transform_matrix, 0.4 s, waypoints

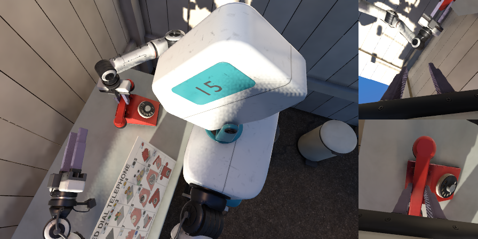R 526 -120 137, 1 -1 -100, -98 -22 -1, 31. L 474 139 439, 30 -95 -2, 70 23 -68, 56. Base. Camera 114 216 1058, 13 -34 -93, -95 -33 -1
right matrix: 0.217 -0.976 0.007 0.526 -0.976 -0.217 -0.007 -0.120 0.008 -0.006 -1.000 0.137; gripper: 0.031
left matrix: -0.654 0.696 0.296 0.474 -0.190 0.228 -0.955 0.139 -0.732 -0.681 -0.018 0.439; gripper: 0.056
base: 0.000 0.000 0.000

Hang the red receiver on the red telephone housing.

right matrix: 0.217 -0.976 0.007 0.526 -0.976 -0.217 -0.007 -0.119 0.008 -0.006 -1.000 0.121; gripper: 0.000
left matrix: -0.654 0.696 0.296 0.474 -0.190 0.228 -0.955 0.139 -0.732 -0.681 -0.017 0.439
